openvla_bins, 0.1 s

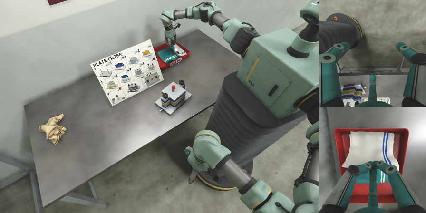R 103 -503 1327, 25 44 86, 11 87 -47, 0, tips 0 -5 147, 5 3 147, -11 7 147. L 159 255 707, 5 57 82, -48 74 -48, 119, tips 0 68 147, 58 -34 147, -58 -34 147. Base. Camera 913, -5 -57 -82

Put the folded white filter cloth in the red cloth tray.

125 131 128 129 129 127 90 128 128 128 128 128 128 128 128 128 128 128 128 128 128 128 214 128 128 128 128 128 128 128 128 128 128 128 128
